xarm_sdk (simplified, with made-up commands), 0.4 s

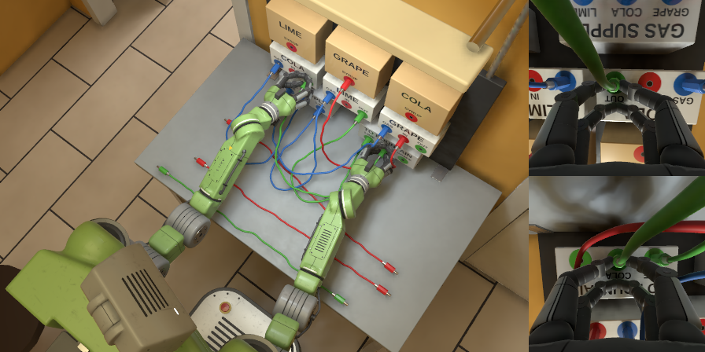R 781 -99 86, 94 3 -34, -3 100 -1, 10, tips 18 -9 143, 18 16 145, -18 4 141, -18 -4 141. L 783 194 212, 96 -5 -27, 5 100 1, 10, tips 19 8 143, 18 -18 145, -18 -4 142, -18 4 142. Base. Camera 132 -307 1571, 24 28 -93, 60 -79 -9
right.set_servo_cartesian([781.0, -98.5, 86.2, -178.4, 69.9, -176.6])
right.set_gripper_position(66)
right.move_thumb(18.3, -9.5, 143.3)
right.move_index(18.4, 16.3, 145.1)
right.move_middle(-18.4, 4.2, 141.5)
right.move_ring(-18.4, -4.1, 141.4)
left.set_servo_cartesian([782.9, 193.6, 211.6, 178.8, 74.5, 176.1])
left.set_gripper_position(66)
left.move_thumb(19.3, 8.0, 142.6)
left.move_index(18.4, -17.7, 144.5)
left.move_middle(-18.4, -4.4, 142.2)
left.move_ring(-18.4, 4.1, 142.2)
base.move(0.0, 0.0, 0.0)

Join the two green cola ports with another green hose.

right.set_servo_cartesian([788.0, -97.7, 89.4, -179.5, 70.2, -178.1])
right.set_gripper_position(0)
right.move_thumb(18.1, 28.8, 113.7)
right.move_index(18.4, -39.2, 96.0)
right.move_middle(-18.4, -40.9, 97.5)
right.move_ring(-18.4, 40.7, 98.6)
left.set_servo_cartesian([789.8, 191.1, 212.7, 181.4, 76.0, 179.1])
left.set_gripper_position(4)
left.move_thumb(18.1, -28.8, 114.7)
left.move_index(18.4, 40.2, 95.1)
left.move_middle(-18.4, 40.6, 98.3)
left.move_ring(-18.4, -40.7, 98.3)
base.move(1.3, 0.0, 0.0)
